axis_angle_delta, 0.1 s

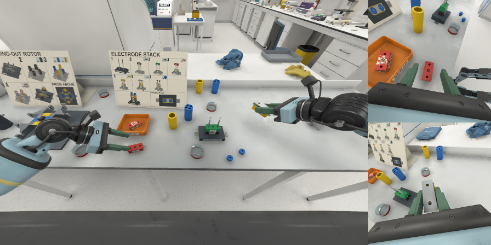R 536 -308 173, 70 42 -57, 51 -86 0, 29. L 445 237 72, 22 -71 -67, -96 -29 0, 56. Base. Head 0 49. Camera 173 0 500, 66 0 -75, 0 -100 0

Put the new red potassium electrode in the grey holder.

right position: 0.0 0.0 0.0; gripper: 0.0
left position: -0.8 -0.5 -0.6; rotation: 0.02 0.12 -0.99 1.1
